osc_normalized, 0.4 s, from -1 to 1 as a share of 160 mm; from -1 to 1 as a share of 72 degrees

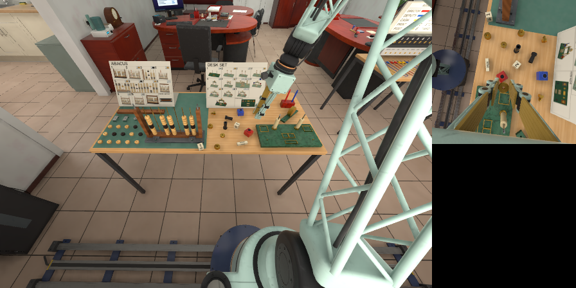R 685 -17 929, 0 22 -97, 100 2 1, 31. Base. Camera 55 211 1447, 62 1 -79, 1 -100 0

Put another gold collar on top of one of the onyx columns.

[0.089, -0.525, 0.156, 0.000, 0.000, 0.000, 0.77, 0.000, 0.000, 0.000]
